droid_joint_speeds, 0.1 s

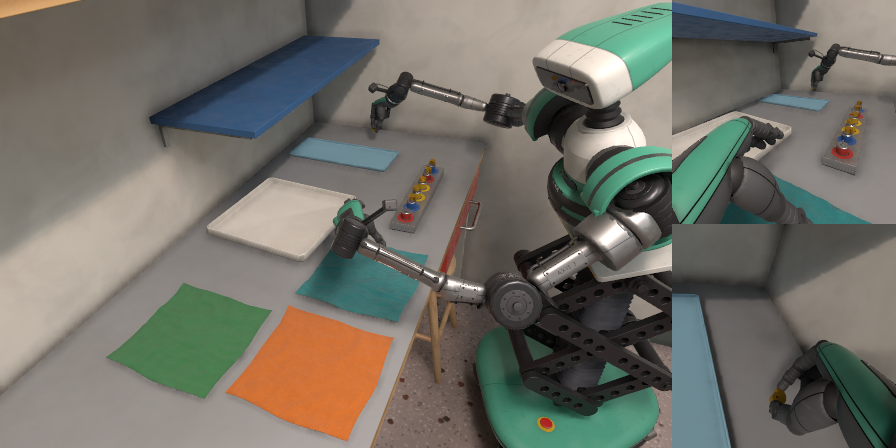R joints 43 67 -8 69 40 -70 56, 560 -681 61, 21 7 -98, 39 -92 1, 5, tips 16 33 124, 16 61 125, 7 45 62, -10 42 56, -22 42 50. L joints 65 17 -23 68 96 -88 -27, 581 34 115, -40 -54 -74, -45 82 -35, 96, tips 15 12 123, 21 -106 124, 4 -106 125, -12 -107 122, -28 -104 102. Torso joints 151. Base. Camera 582 979 760, 7 -82 -56, -100 -5 -5

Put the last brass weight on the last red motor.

[-0.63, 0.24, 0.37, 0.57, 0.43, 0.07, -0.13, 1.00, 0.000, 0.000, 0.000, 0.000, 0.000, 0.000, 0.000, 0.000, 0.000, 0.000, 0.000, 0.000, 0.000, 0.000, 0.000, 0.00, 0.00, 0.00, 0.00, 0.00, 0.00, 0.00, 0.00, 0.000, 0.000, 0.000, 0.000, 0.000, 0.000, 0.000, 0.000, 0.000, 0.000, 0.000, 0.000, 0.000, 0.000, 0.000, 0.000, 0.000, 0.000, 0.00]
